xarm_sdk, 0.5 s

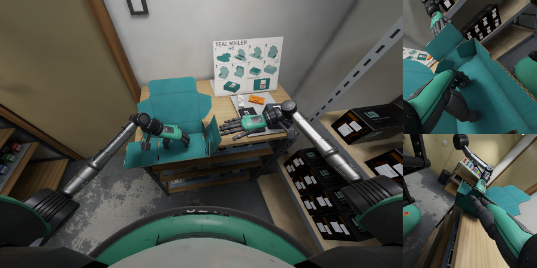R 441 -172 885, -1 30 -95, -5 95 30, 29, tips 56 104 74, 27 143 97, 5 153 102, -17 142 101, -39 120 88. L 425 117 837, 1 0 -100, -17 98 0, 74, tips 15 -3 124, 21 -91 125, 4 -91 125, -13 -92 122, -27 -93 108. Base. Head 0 53. Camera 84 0 1409, 59 0 -81, 0 -100 0
right.set_servo_cartesian([440.6, -172.4, 885.0, 162.5, 0.4, -177.4])
right.set_gripper_position(260)
right.move_thumb(55.7, 104.0, 74.4)
right.move_index(26.9, 143.4, 96.9)
right.move_middle(4.7, 153.3, 101.9)
right.move_ring(-17.0, 142.2, 101.1)
right.move_little(-39.2, 120.4, 88.4)
left.set_servo_cartesian([424.6, 116.7, 837.3, 180.0, 0.3, -170.0])
left.set_gripper_position(651)
left.move_thumb(14.8, -2.5, 124.2)
left.move_index(20.7, -91.1, 124.8)
left.move_middle(3.8, -90.9, 125.1)
left.move_ring(-12.7, -91.6, 121.9)
left.move_little(-27.3, -92.7, 108.0)
base.move(0.0, 0.0, 0.0)
head.move(-0.1, 52.6)

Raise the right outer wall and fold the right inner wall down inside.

right.set_servo_cartesian([460.9, -131.0, 895.4, 161.3, 0.5, -173.3])
right.set_gripper_position(268)
right.move_thumb(56.4, 103.6, 74.3)
right.move_index(27.0, 143.4, 96.9)
right.move_middle(4.6, 155.2, 100.1)
right.move_ring(-17.4, 145.3, 96.6)
right.move_little(-39.9, 122.3, 85.7)
left.set_servo_cartesian([423.6, 118.2, 827.6, 178.2, -0.3, -169.9])
left.set_gripper_position(671)
left.move_thumb(14.4, -3.4, 123.9)
left.move_index(20.7, -91.0, 124.8)
left.move_middle(3.0, -95.5, 126.9)
left.move_ring(-12.7, -91.3, 121.9)
left.move_little(-27.2, -93.2, 108.1)
base.move(0.1, 0.0, 0.0)
head.move(0.1, 52.5)
